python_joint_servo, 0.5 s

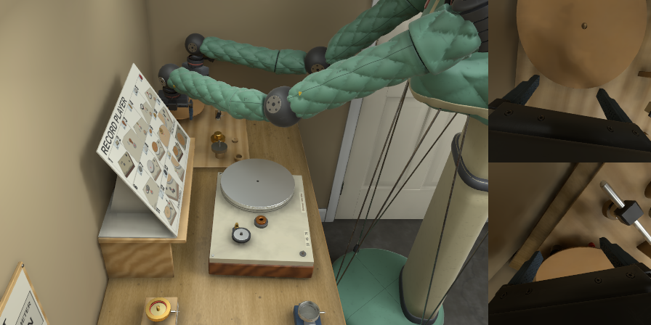R joints 38 7 -3 57 12 -93 110, 945 -311 876, 3 8 -100, -93 36 0, 110. L joints 49 -3 -43 42 40 -74 -47, 957 -104 876, 6 -25 -97, -97 -25 0, 110. Torso joints 943. Base. Camera 411 1253 1790, 15 -77 -62, -98 -22 4
right.servo_j([0.655, 0.127, -0.054, 1.001, 0.214, -1.617, 1.924])
right.gripper.move(0.110)
left.servo_j([0.863, -0.059, -0.756, 0.741, 0.702, -1.293, -0.823])
left.gripper.move(0.110)
torso.move(0.943)
base.move(0.000, 0.000, 0.000)

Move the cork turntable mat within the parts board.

right.servo_j([0.655, 0.120, -0.056, 0.981, 0.209, -1.595, 1.924])
left.servo_j([0.866, -0.076, -0.756, 0.702, 0.697, -1.267, -0.824])
